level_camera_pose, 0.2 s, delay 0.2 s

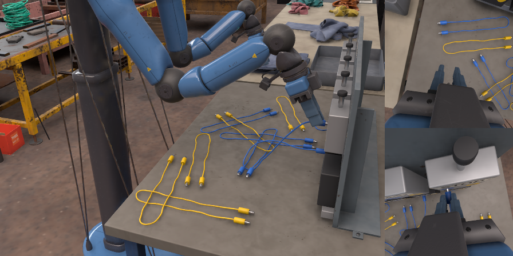R 297 447 895, 45 88 -18, -37 0 -93, 13. L 284 513 1584, 36 93 -11, -29 0 -96, 24. Base. Camera 681, -2 46 89, 100 4 0
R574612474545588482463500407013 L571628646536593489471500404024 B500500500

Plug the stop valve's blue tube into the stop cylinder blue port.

R579612472545588482463500407000
